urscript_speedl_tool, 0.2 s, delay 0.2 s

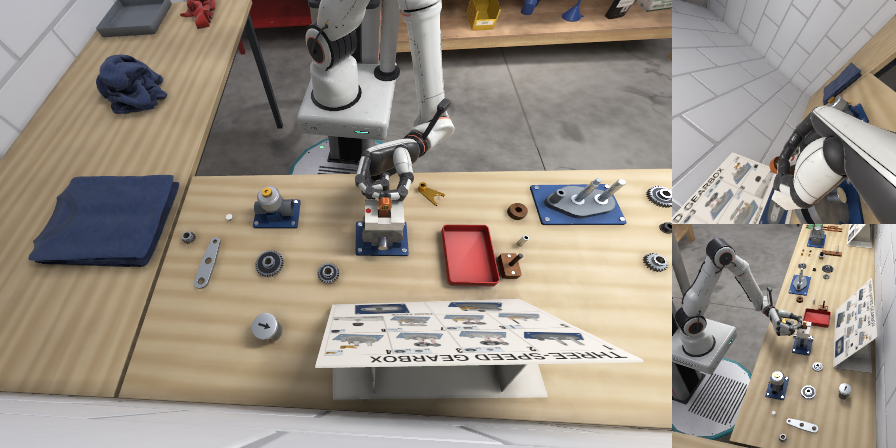R 55 559 364, -8 0 -100, -99 -10 8, 0, tips 24 57 154, 27 73 156, 10 62 92, -14 59 81, -31 59 74. Camera 721, -7 87 49, 100 8 0

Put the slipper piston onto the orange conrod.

speedl(in_tool([0.002, 0.002, -0.067, 0.00, 0.00, 0.00]), a=5)
rq_move(255)
set_thumb([-0.005, -0.036, 0.014])
set_index([-0.006, 0.035, 0.014])
set_middle([0.000, 0.000, 0.000])
set_ring([0.000, 0.003, -0.010])
set_little([-0.002, -0.001, -0.002])
